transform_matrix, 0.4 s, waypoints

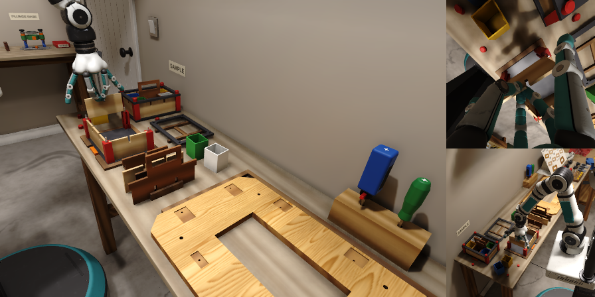R 423 -69 153, 7 -3 -100, -16 -99 2, 2, tips 0 -8 146, 95 -31 143, 5 8 146, -5 8 146, -89 -29 145. Base. Camera 19 -942 484, 68 53 -51, 64 -77 7
matrix: 0.984 -0.163 0.070 0.423 -0.161 -0.987 -0.027 -0.069 0.073 0.016 -0.997 0.153; gripper: 0.002; thumb: 0.000 -0.008 0.146; index: 0.095 -0.031 0.143; middle: 0.005 0.008 0.146; ring: -0.005 0.008 0.146; little: -0.089 -0.029 0.145
base: 0.000 0.000 0.000

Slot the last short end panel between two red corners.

matrix: 0.984 -0.163 0.070 0.423 -0.162 -0.986 -0.027 -0.068 0.073 0.016 -0.997 0.143; gripper: 0.019; thumb: -0.001 0.020 0.123; index: 0.099 -0.033 0.140; middle: -0.007 -0.014 0.127; ring: 0.009 -0.013 0.127; little: -0.089 -0.029 0.146
